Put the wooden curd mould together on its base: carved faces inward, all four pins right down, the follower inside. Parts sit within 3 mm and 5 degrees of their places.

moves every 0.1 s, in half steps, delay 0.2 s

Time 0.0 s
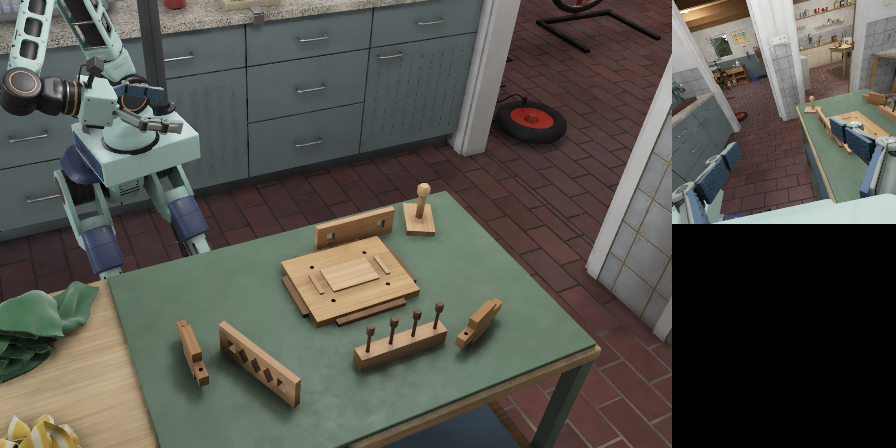C540 R430677542587531540543496410138e365624596

hold
B500501500
B501503499
B503506499
B504508498
B506511498
B507514497
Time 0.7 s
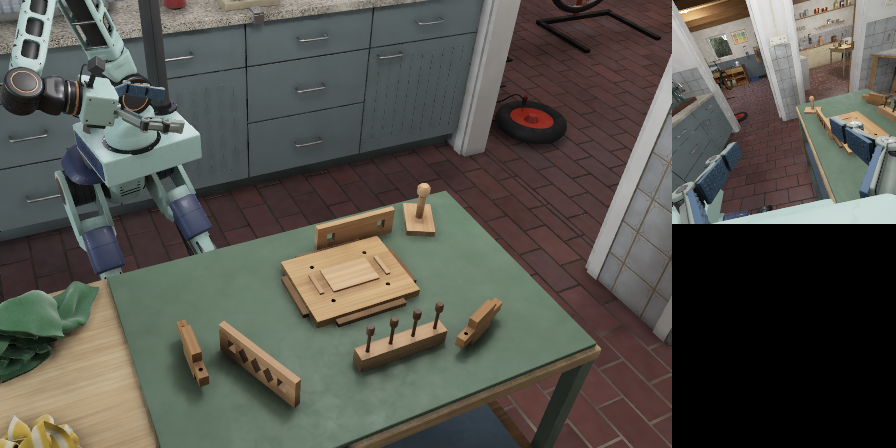C540 R431677542587531539543496410138e367624597

B508517496
B509520495
B510522495
B511524495
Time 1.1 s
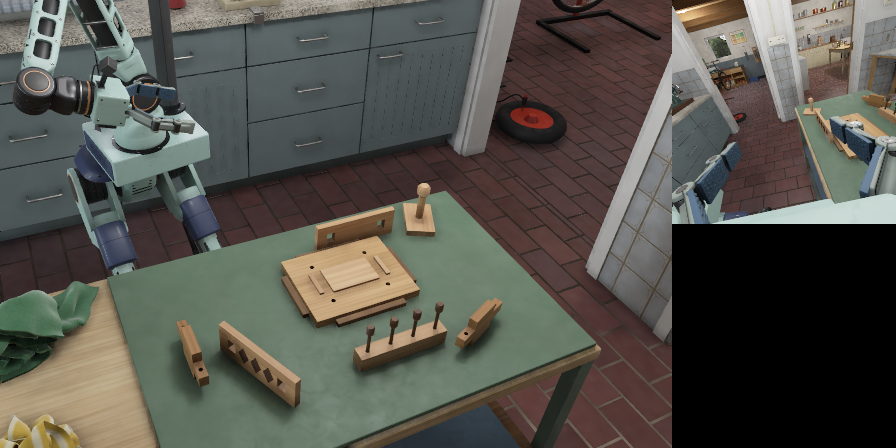C540 R436677543587531539542496409138e372624598

B513526494
B514528494
B514530493
B515532493
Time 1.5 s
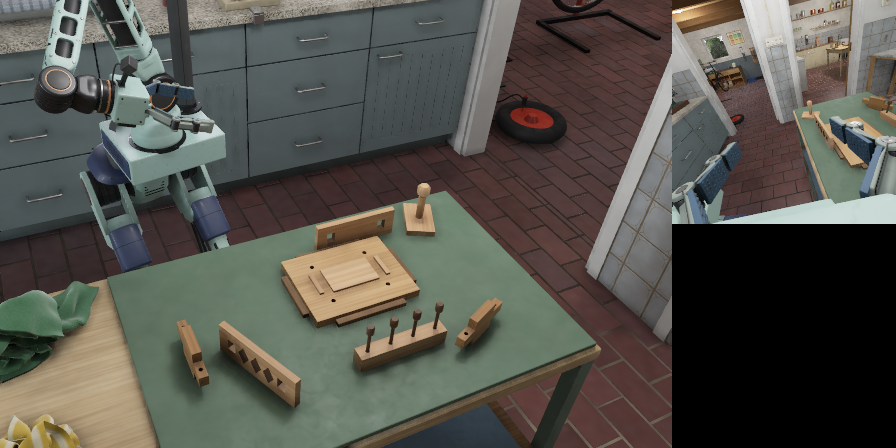C540 R446677544588531537540496409138e383624600

B516534493
B517535492
B517536492
B518537492
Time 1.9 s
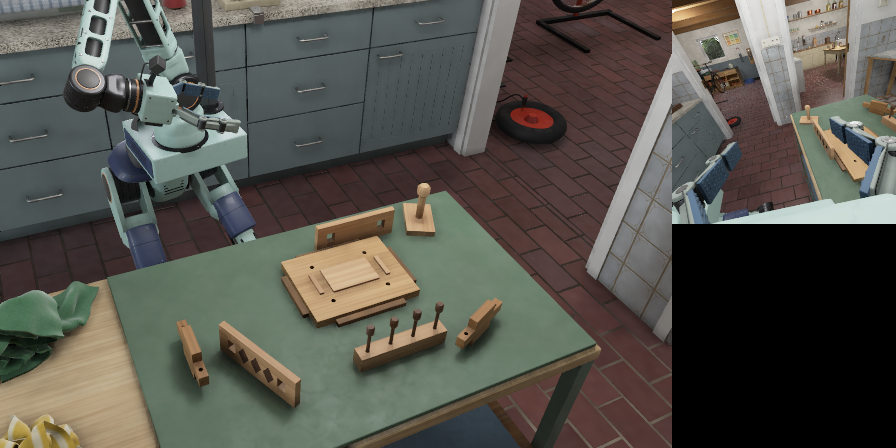C540 R461677546588531535538496408138e402624604

B518538491
B519540491
B519540491
B519539491
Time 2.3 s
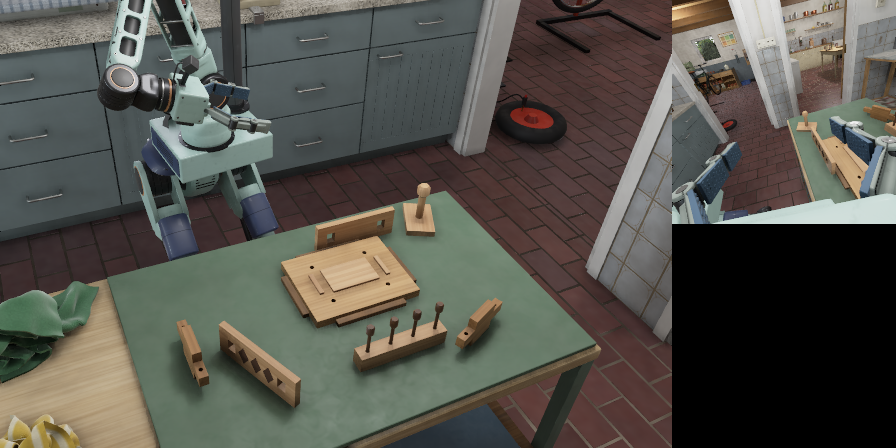C540 R475677547589531533536496407138e414624606

B519539491
B519539492
B519540492
B519539491
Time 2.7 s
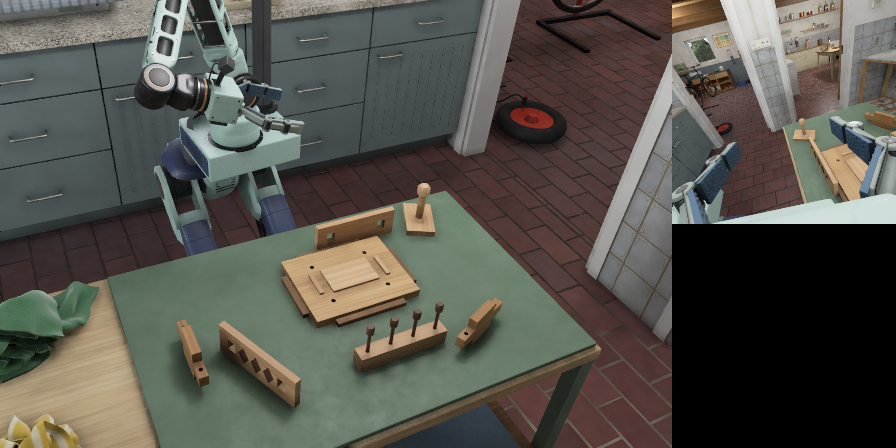C540 R491677548590531531533496406138e433624609

B518538491
B518537491
B517536492
B516535493
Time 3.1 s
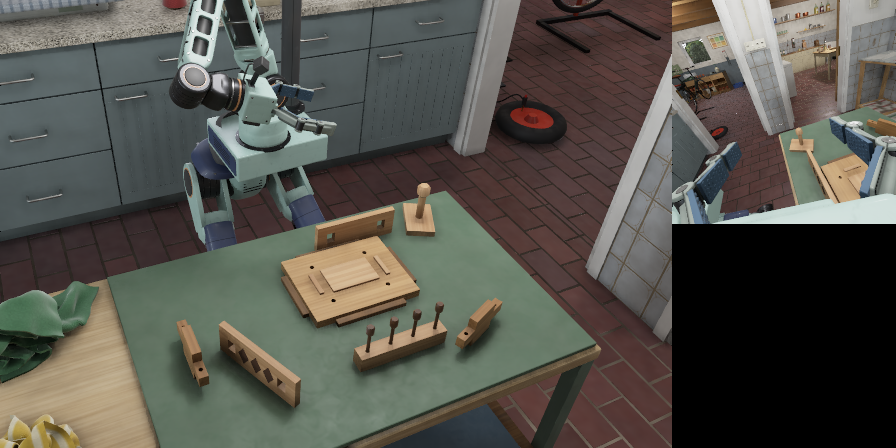C540 R510677549591531528531496405138e455624611

B515533493
B515531493
B514529493
B513527494
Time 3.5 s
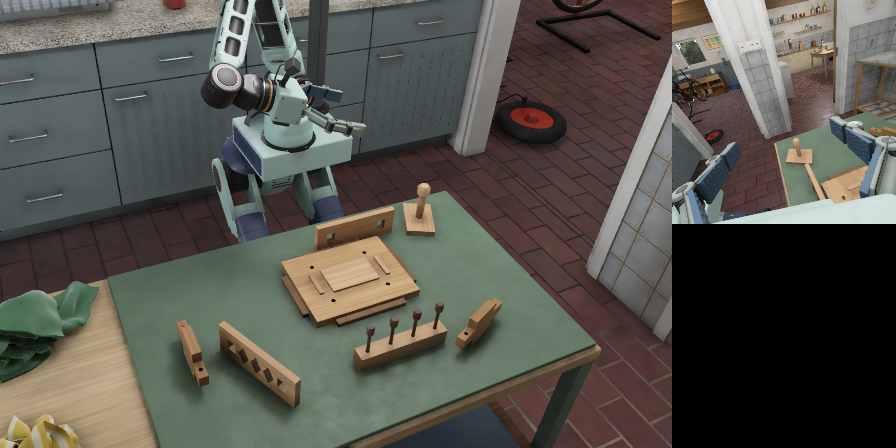C540 R524677549592531526528496404138e470624613

B512525494
B511523495
B510521496
B508518496
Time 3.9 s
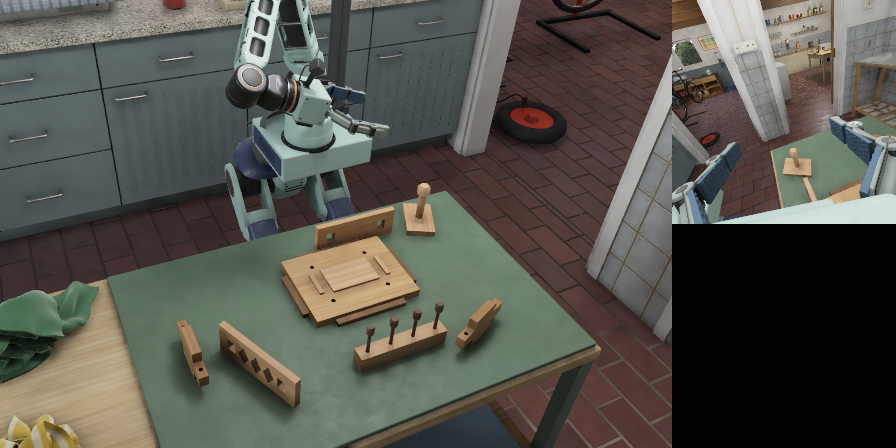C540 R535677549592531524527496404138e482624613

B507515496
B506512497
B505510498
B503507499
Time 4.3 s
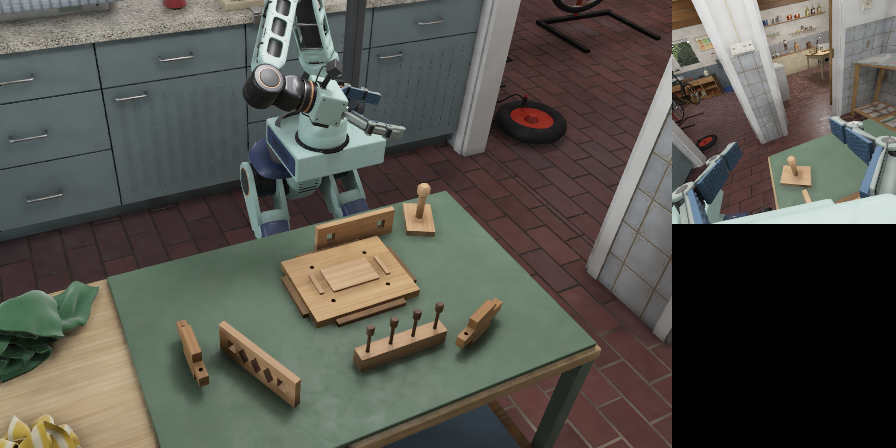C540 R542677549592531523526496403138e489624614

B502504499
hold
hold
hold
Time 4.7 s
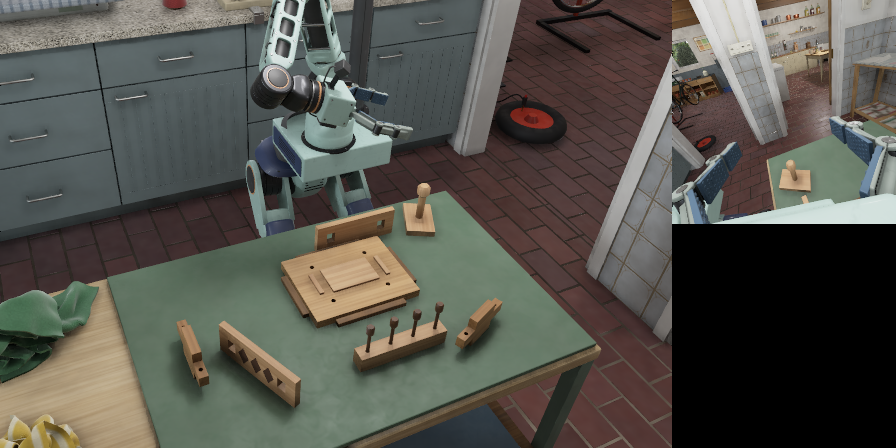C540 R545677548592531523525496403138e492624614

hold
Re484504504
Re469508505
Re459510506
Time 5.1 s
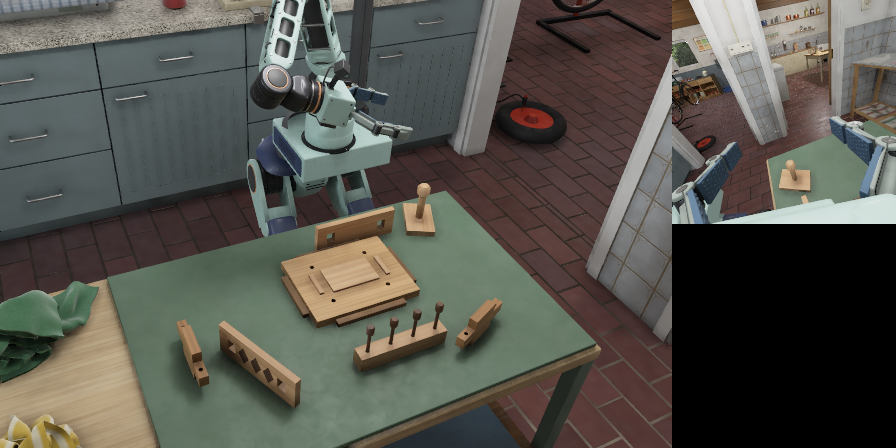C540 R545677548592531523525496403138e490624614

Re456512506
Re452514507
Re447518506
Re442524505
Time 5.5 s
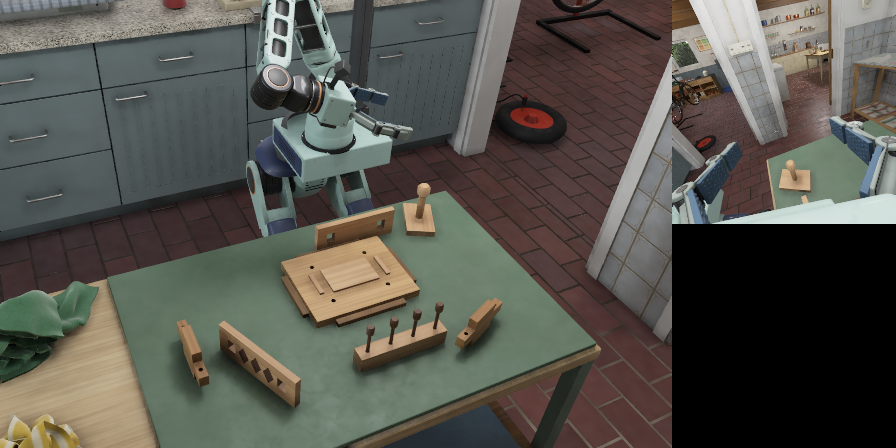C540 R545677548592531523525496403138e481627615

Re438530504
Re436534502
Re434538500
Re434544497
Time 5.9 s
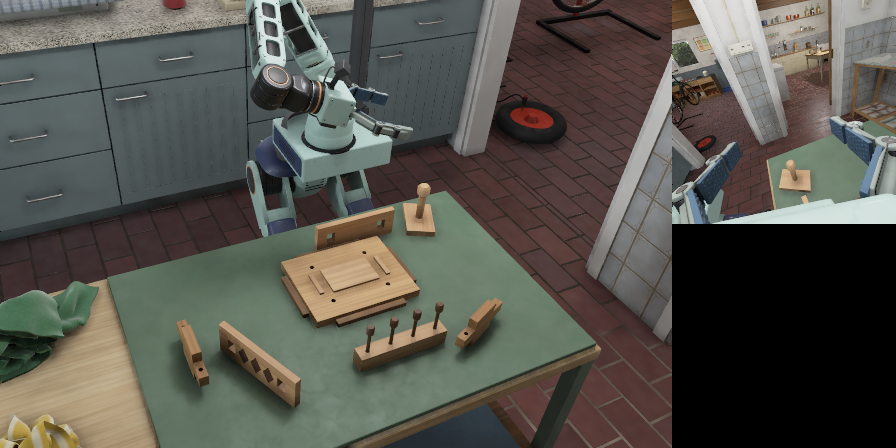C540 R545677548592531523525496403138e471631616

Re438548495
R507506490499508501460e455536499
R519516471498518504460e486508508
R535526456500534506460
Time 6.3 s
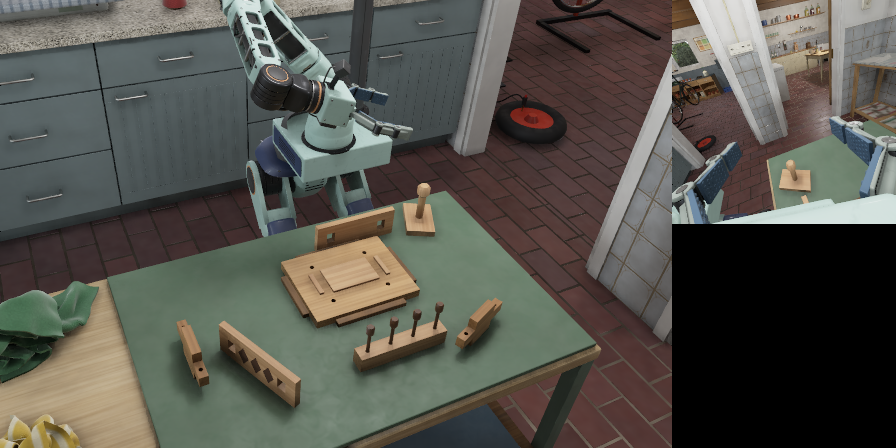C540 R545677547593531521523496403138e455642616

R548536438500550506460
R551540432500560508460
R549540432501564510460
R546538435503566509461
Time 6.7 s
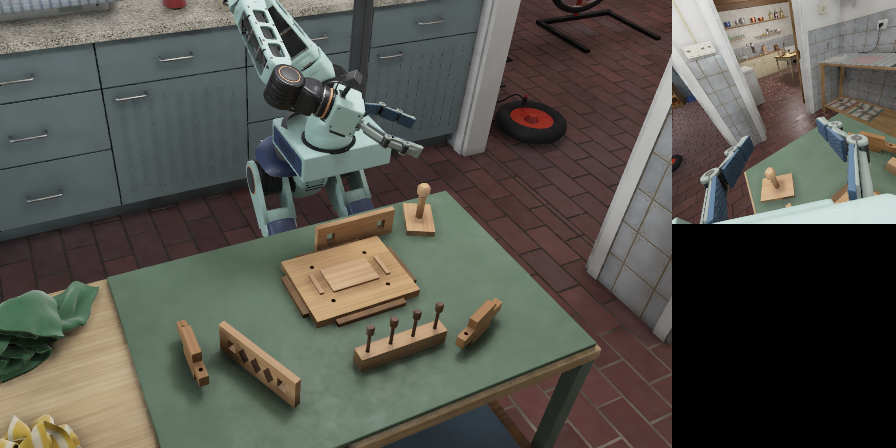C540 R554684535593536490491497400092e461636622

R541538436504568510500
R538536439504566510500
R535534444505564509500
R531532449505562506500
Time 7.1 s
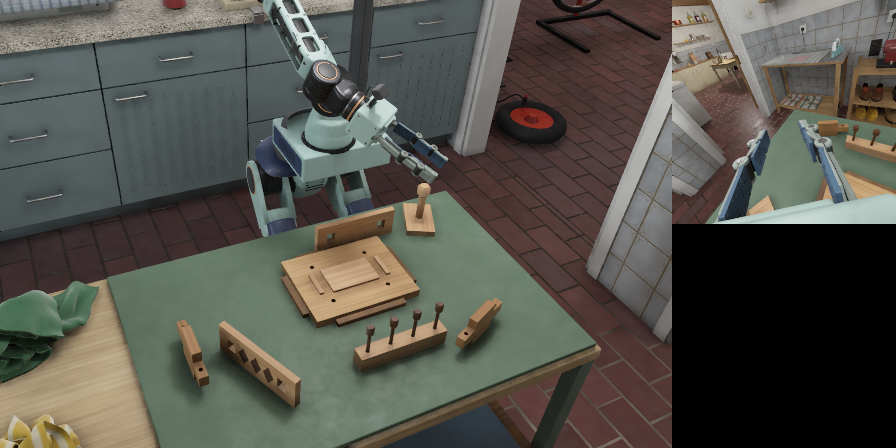C540 R562691523579542454451498413053e468631627

R530532456507558507500e491522412
R528532457508554506500e543498418
R529526461507550504500
R524520467506542503500
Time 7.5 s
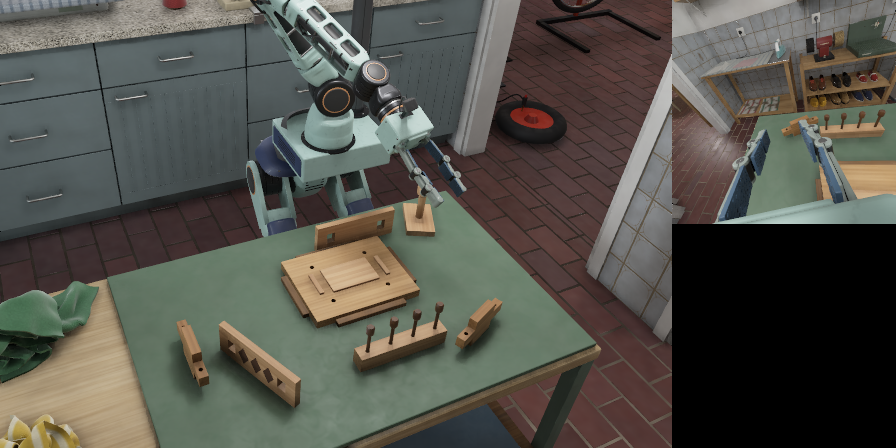C540 R570699510546549426416498446053e473631612

R521520469504540502500
R522518468504538502500e605482477
R523514470506536500500e583498460
R522512471506536500500e561516437
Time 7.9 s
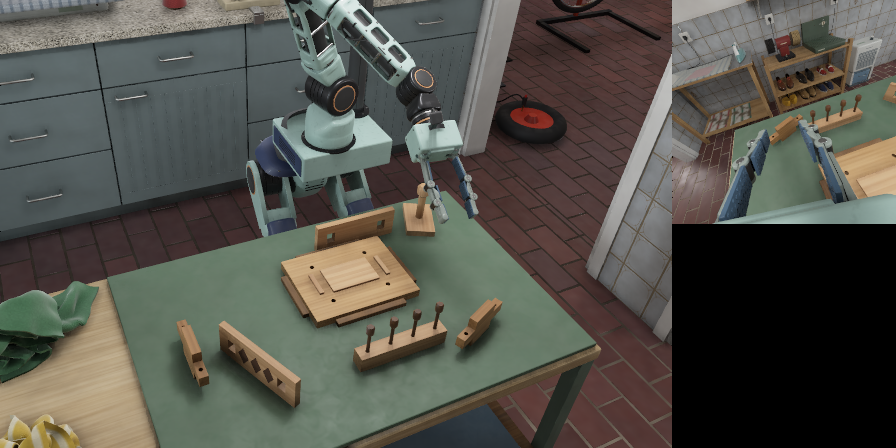C540 R574703503522552418403499474053e495626605

R519518471506536500500e552532421
R524524464506542500500e565548406
R530530456507550499500e588566395
R537536449509556497500e609582397
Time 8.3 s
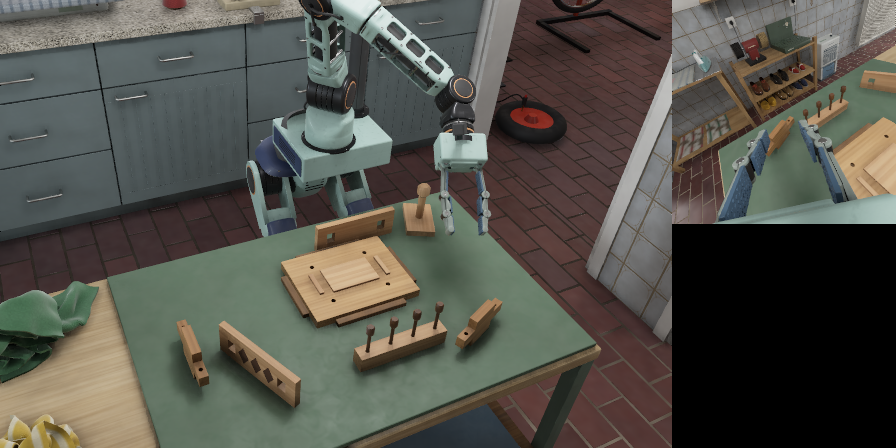C540 R578706497501556417400499498053e504630593

R538540444509558497500
R537540446507556499500
R534542451504546499500
R531540454503540497500
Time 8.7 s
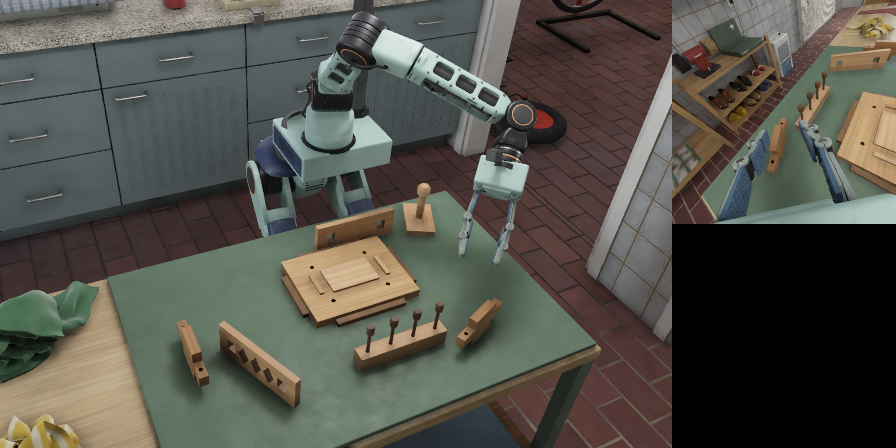C540 R586714486469562428408499539053e526647571

R524536458500532497500
R517536465500522497500
R508528473499510499500
R502516484
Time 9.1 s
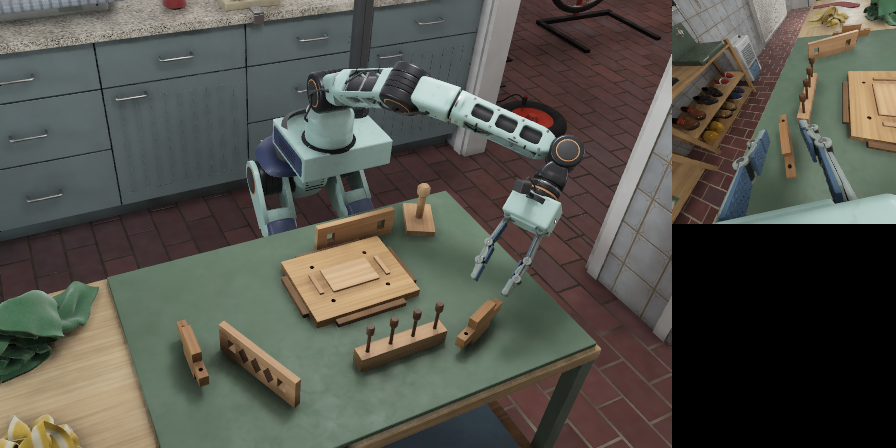C540 R592724476450565443424499565053e553672564

R500506494
hold
R499500499
hold
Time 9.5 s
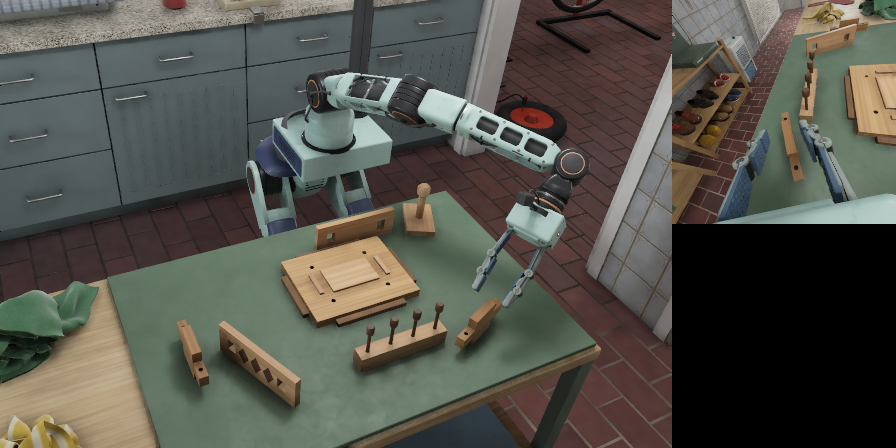C540 R592726474450564442424499566053e555675563

hold
hold
R496516496
R493534493
R488548490
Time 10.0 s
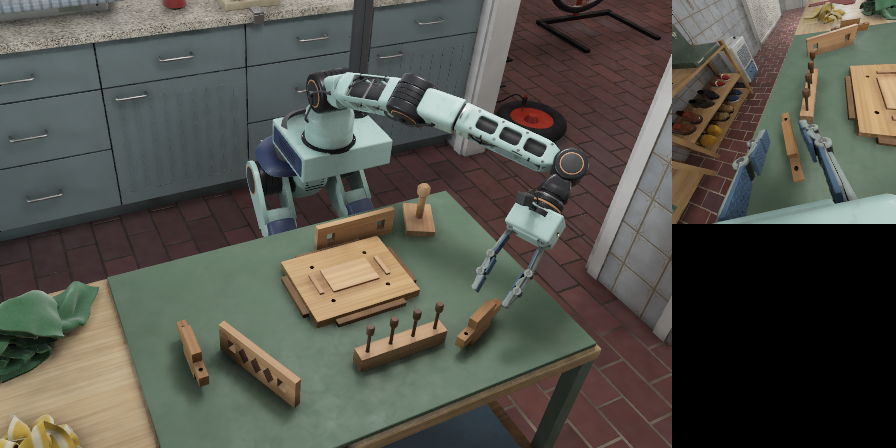C540 R592726474450564442424500565053e554675563

R488550490499500499500
R488542490
R493534493
R496522496
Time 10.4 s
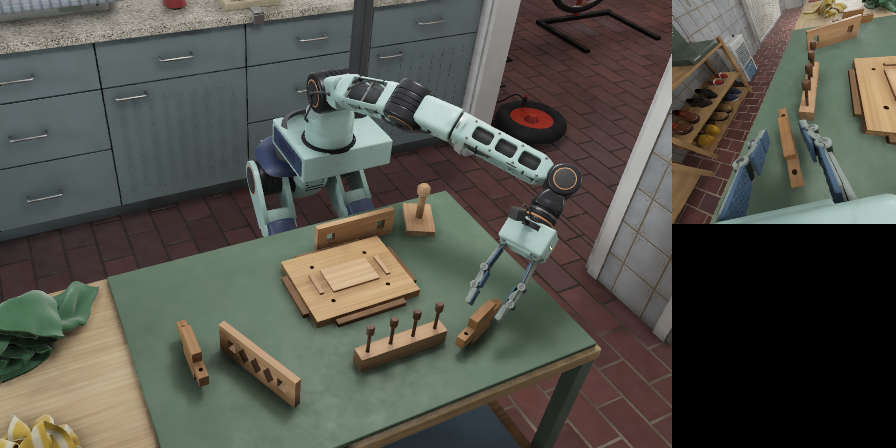C540 R590736472450564442424500566053e552678560

R496512498500500500460
R497504500500500500460
R499502499500500500460
R501502499500500500468
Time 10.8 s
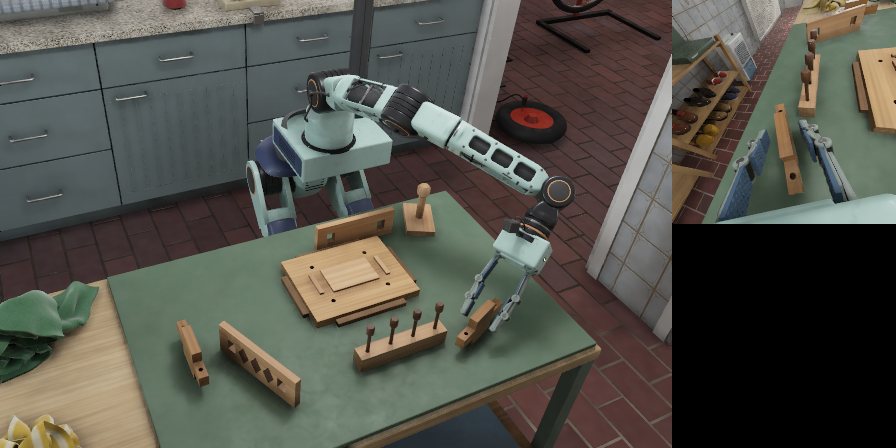C540 R589740471450564442424500565047e551679560

hold
R500500500
R500500500
hold
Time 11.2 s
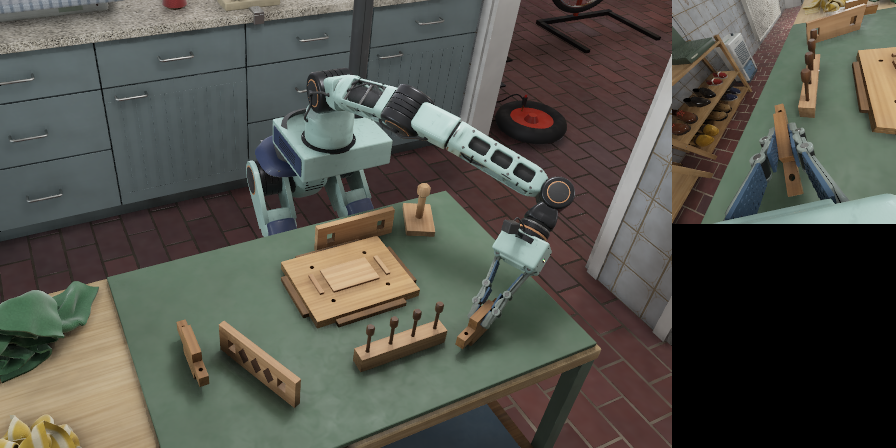C540 R589741471450564442424500566018e552680560

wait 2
R499476501500496500500
R496448501500492500500
R487418504501486501500
R479406506504478502500
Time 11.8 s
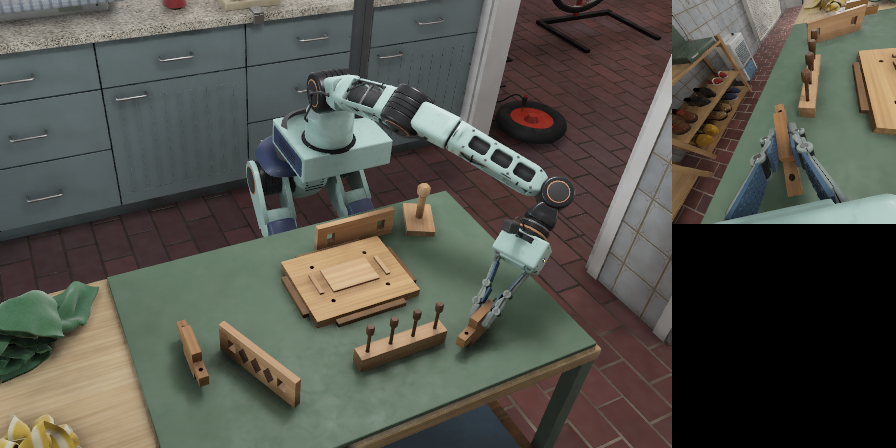C540 R589739471450564441424500565017e551678560

R461402512501472501500e408408516
R443410518501470501500
R427428522503466503500
R416446527504464504500
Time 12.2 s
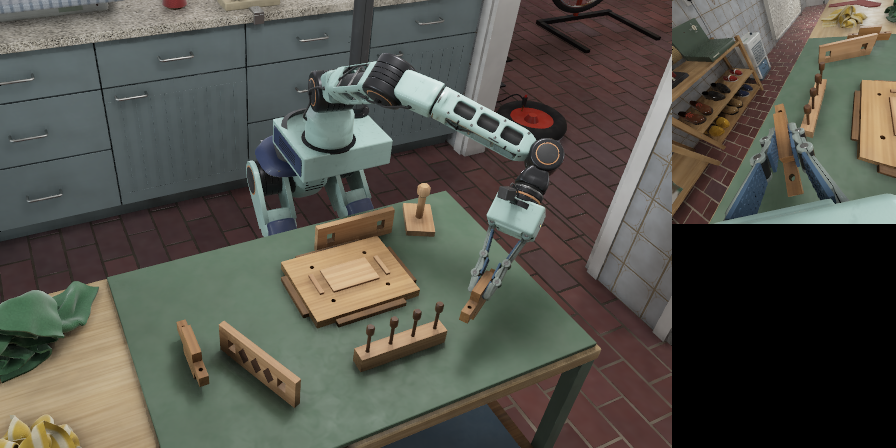C540 R582718473462564433413499549017e531656565

R407466530503464506500
R404478530501464504500
R404490530503466503500e397442592
R407496530501466504500e421448603
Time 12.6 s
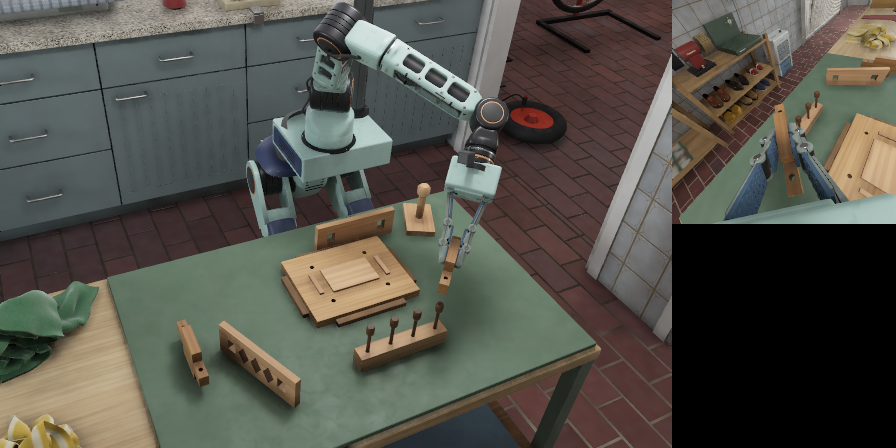C540 R563707480479563426403495523017e505637581

R410500530501466504500e442454607
R416502530501468504500
R414504526501470504500
R413508524501470504500
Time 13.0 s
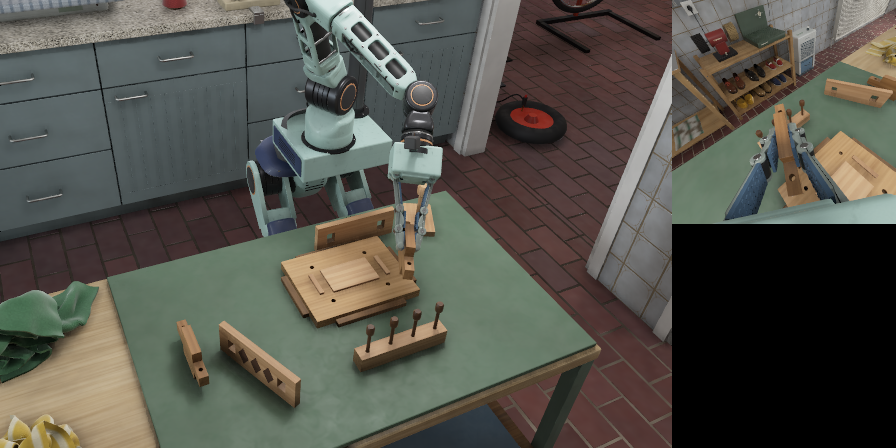C540 R546706486495563423400493501017e493629599

R412514526500470503500e421510556
R409524526500470503500
R409538526500470503500
R423556523499474501500
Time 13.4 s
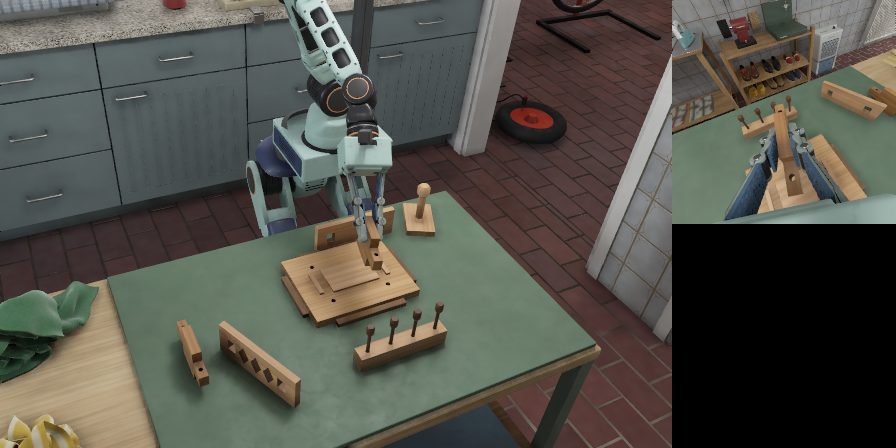C540 R528709492511564424403490477017e481627615

R446568518499478501500
R471562511500486503500
R489546503
R499526501
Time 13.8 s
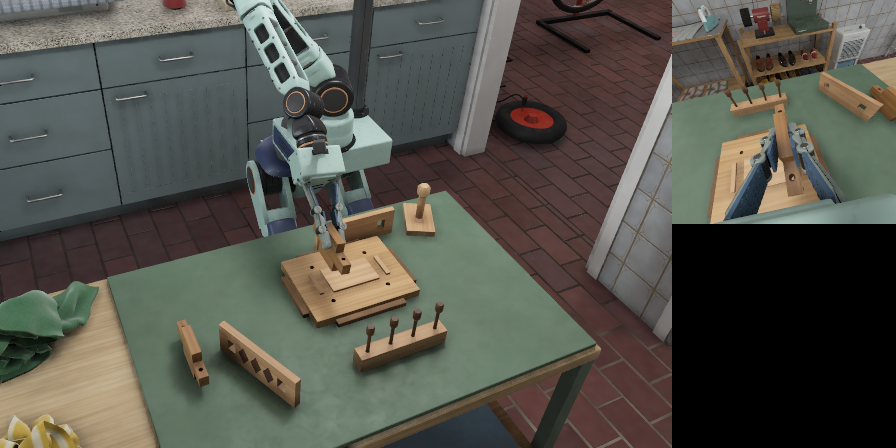C540 R511722498527563427410489457017e456640619

R499510501
R499504501500500500500
hold
hold
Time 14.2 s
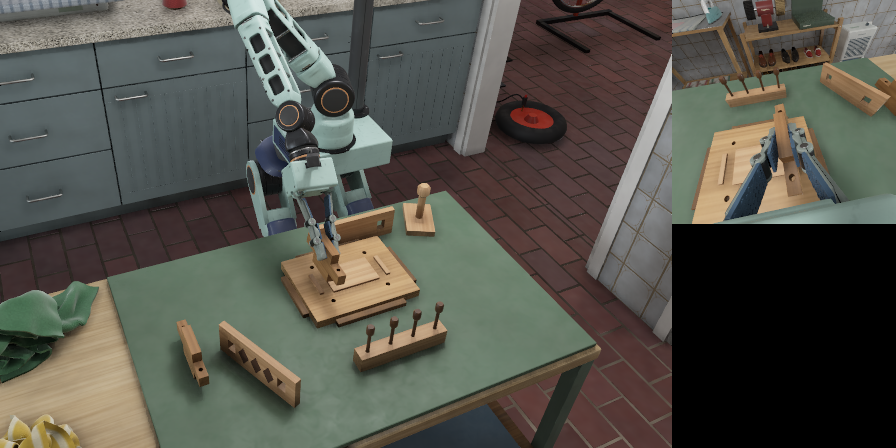C540 R510726498527564428411488456017e457640618

hold
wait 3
R499518501
R499536501
R499536501
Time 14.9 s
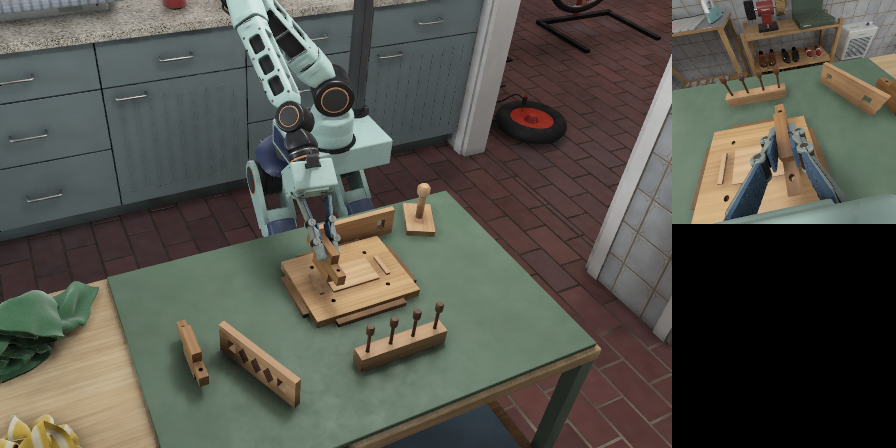C540 R510727498527564428411488456017e456641617

R499524501
R501514501
R501510501501500501500
R503506503
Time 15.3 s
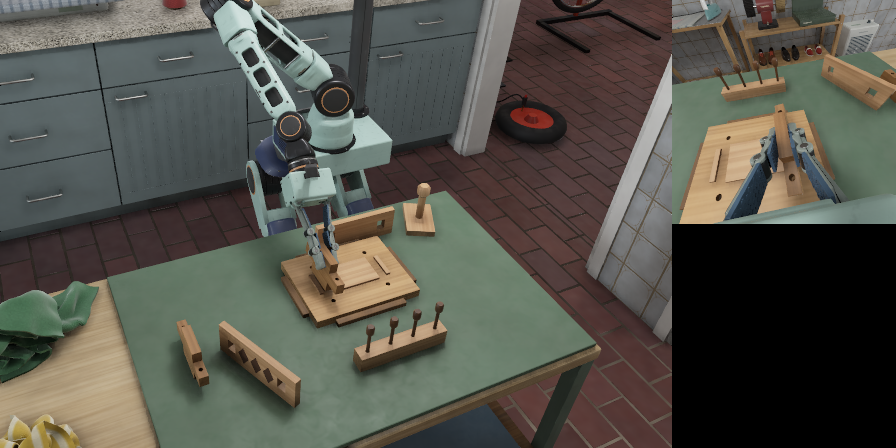C540 R510734499527564428411488456017e448649614

R506502503
R501504501504500493500
R496506498507500487500
R494508497507500485500e521480499
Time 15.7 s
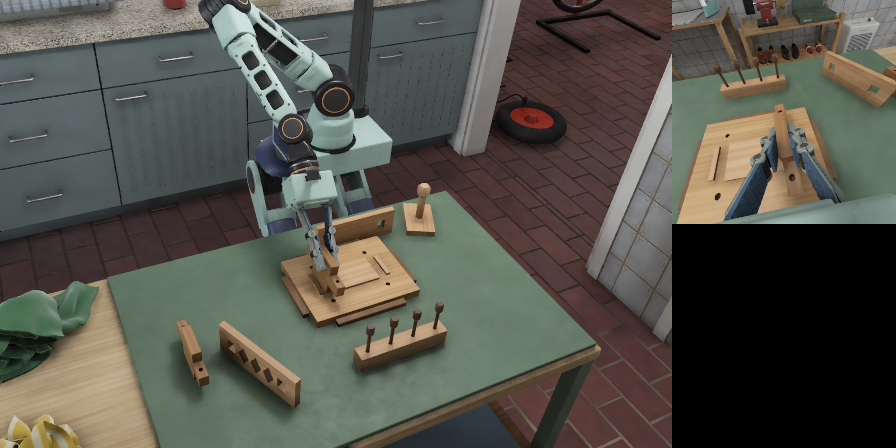C540 R511735499526564428411488456017e448649614

R493504496506500486500e521482496
R496502496e514488498
Re504496499
hold
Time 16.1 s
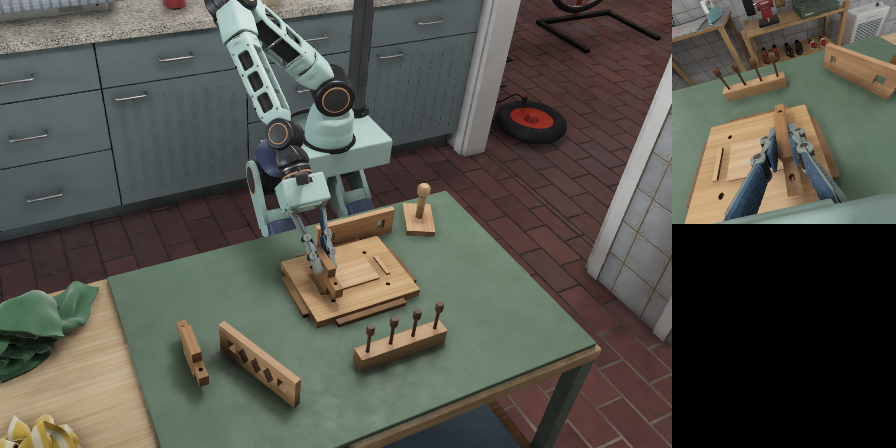C540 R509736498534564431410500456017e453645613

R499500499
hold
hold
hold
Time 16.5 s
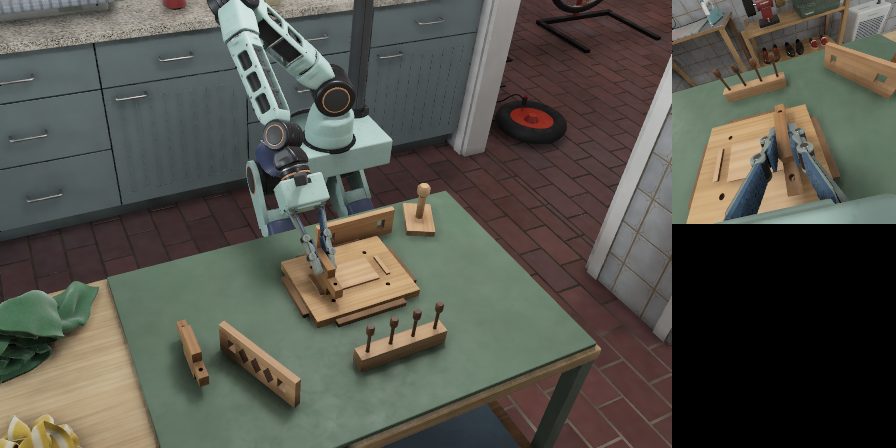C540 R509736498534564431410500456017e453645613

hold
R500500500500500500521e513488499
Re530476497
Re551462493
R500496500e567454492
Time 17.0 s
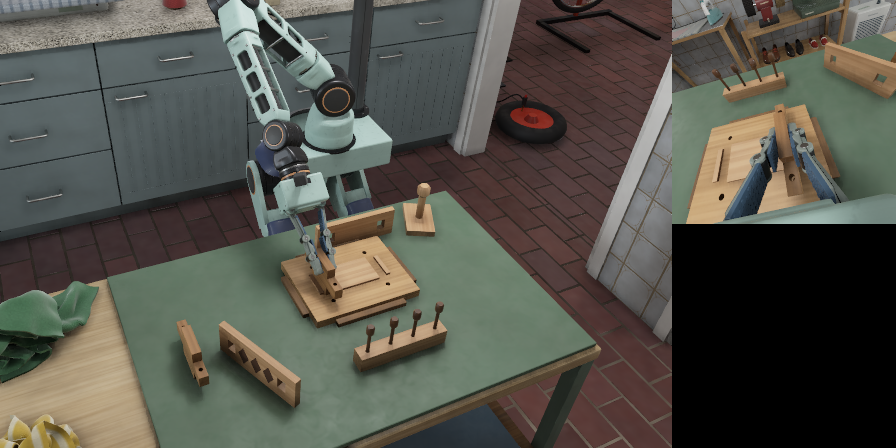C540 R509736498534564431410500456021e454644613

R500494500e560462496
R500490503
R495476510
R494456517
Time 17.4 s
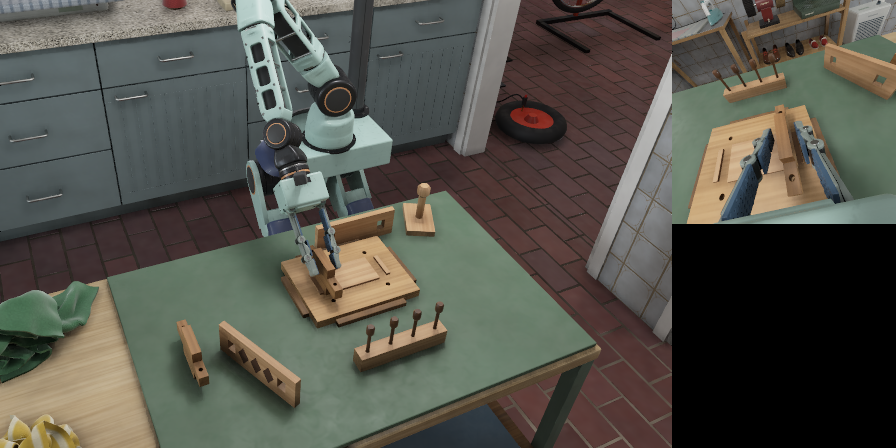C540 R509735498534564431410500456039e468634612

R489438524
R485428528
R488440525501500501500
R491458517
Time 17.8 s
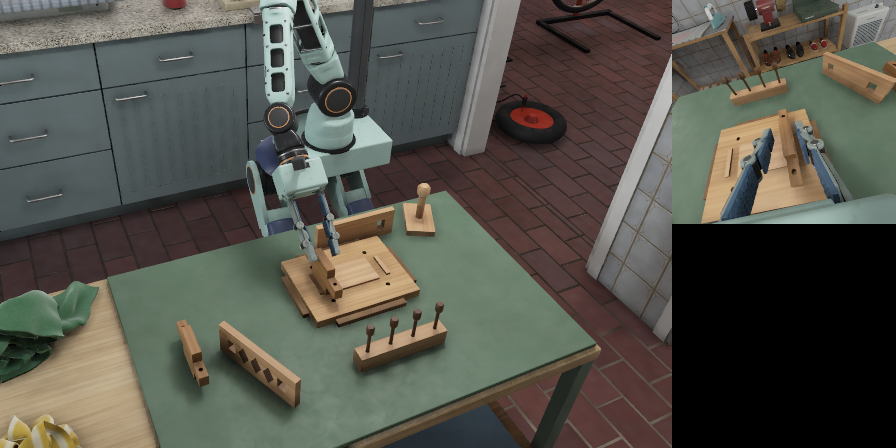C540 R507726501534564431410500456039e484625618

R496478507
hold
hold
hold
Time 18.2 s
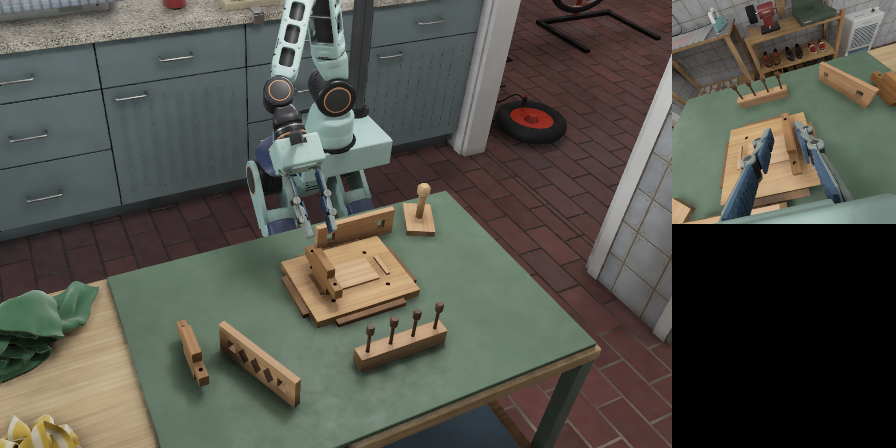C540 R506716505533565431410499456039e499621624

hold
hold
B500497500
B499493500
B499490500
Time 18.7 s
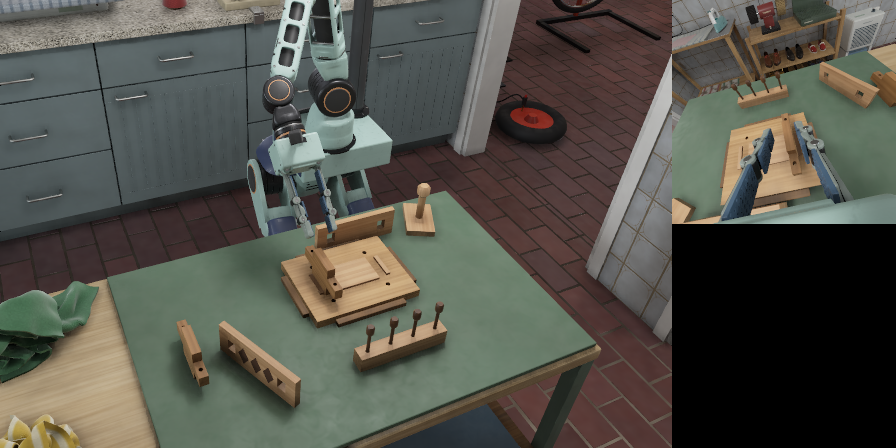C540 R506716505533564431410499456039e498621624

R499500501 B499487500
B498483500
B498480500
B498478500
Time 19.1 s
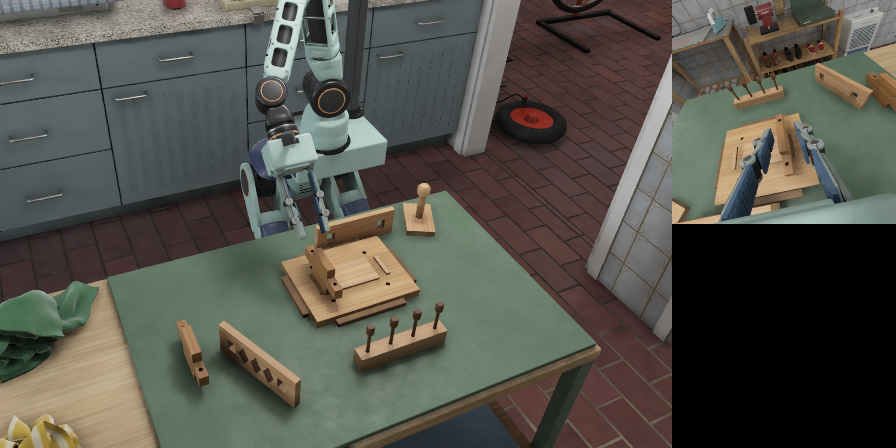C540 R500716503533564431410499456039e493621622

B498475500
B497472499
B497469499
B497468500
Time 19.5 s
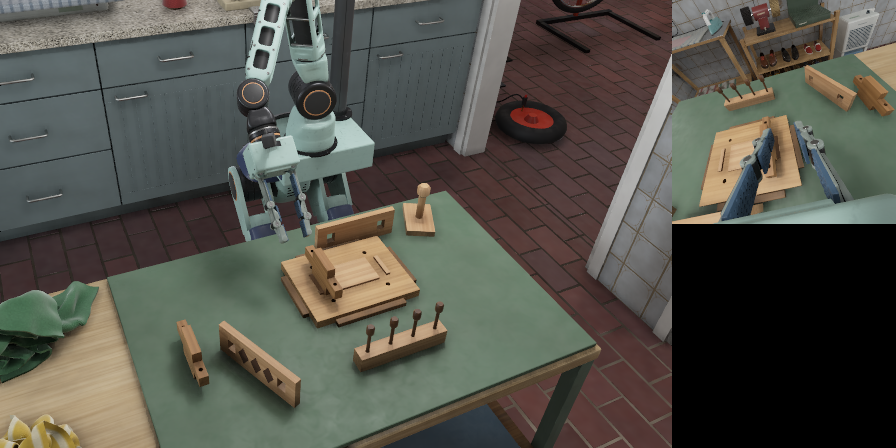C540 R490716499533564431410499456039e483621618

B496466500
B496465500
B496463500
B496462500
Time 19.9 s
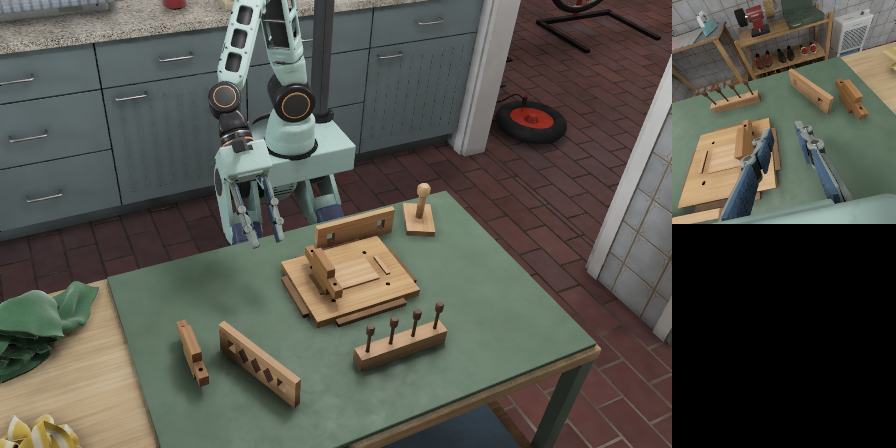C540 R476716495533564431410499456039e469621613

B496461500
B496461500
B496460499
B496461499
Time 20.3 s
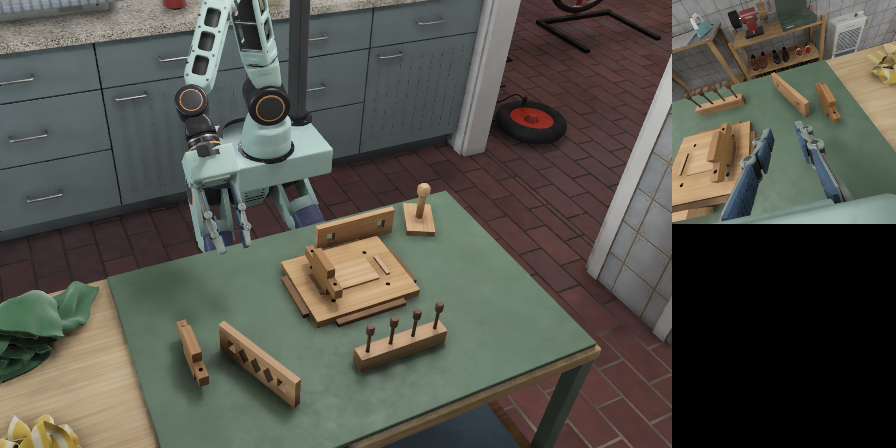C540 R460716489533564431410499456039e453621607

B497462500
B497463500
B496463500
B496465500
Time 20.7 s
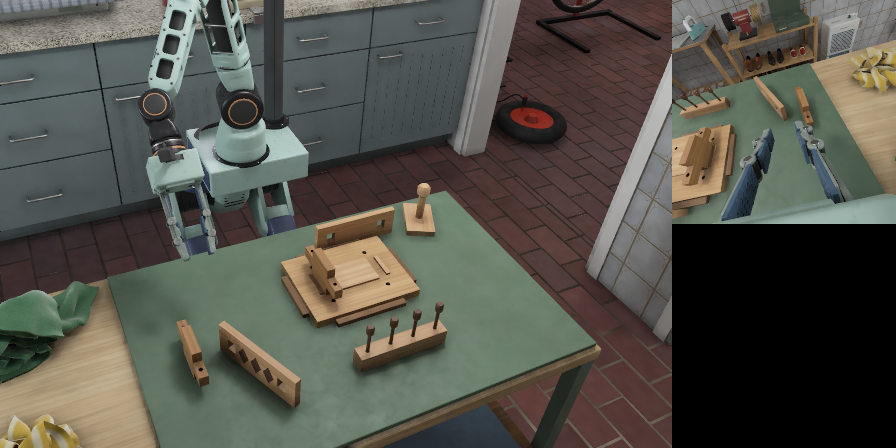C540 R446716483533564431410499456039e441621603

B496467500
B497469499
B497471499
B498473500
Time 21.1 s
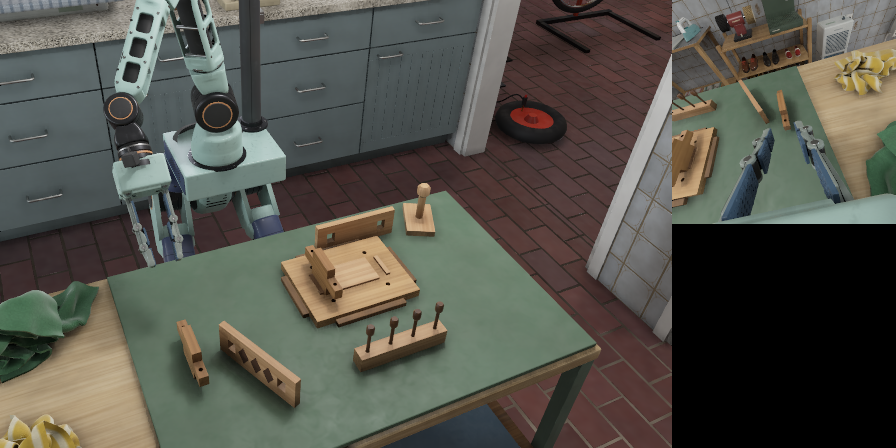C540 R430716478533564431410499456039e423621596

B498476500
B498478500
B498481500
B498484500
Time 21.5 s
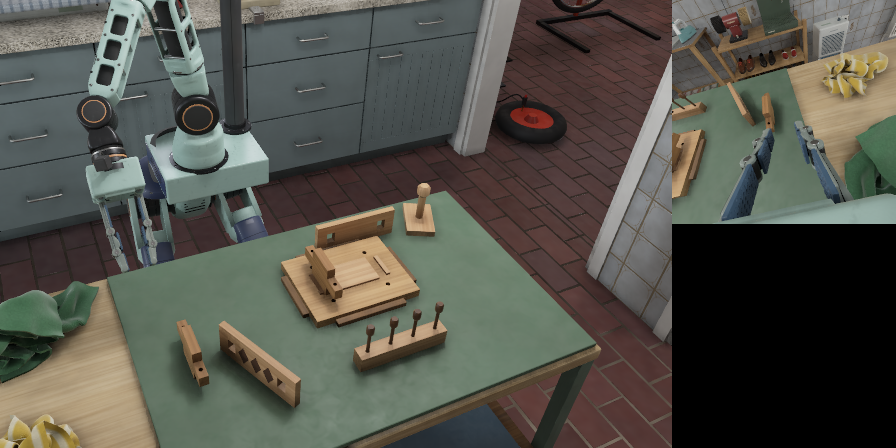C540 R420716474533564431410500456039e413621592

B499488500
B499491500
B499495500
hold
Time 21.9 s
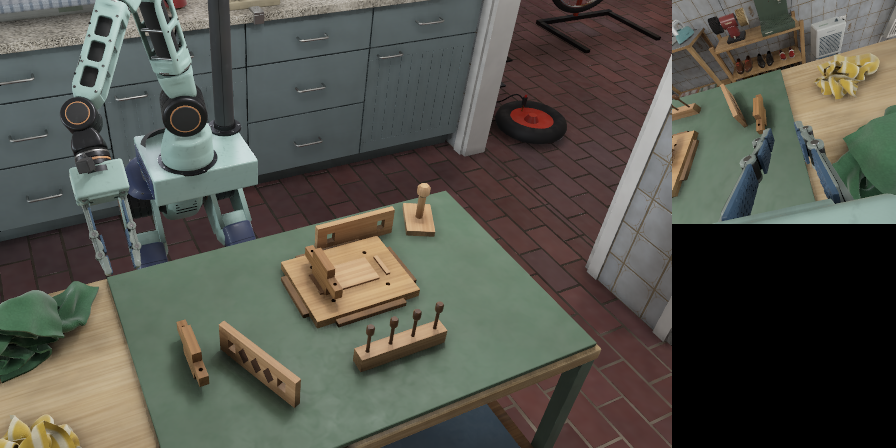C540 R414716472533564431410499456039e408621590

hold
hold
hold
R519504488500500500514
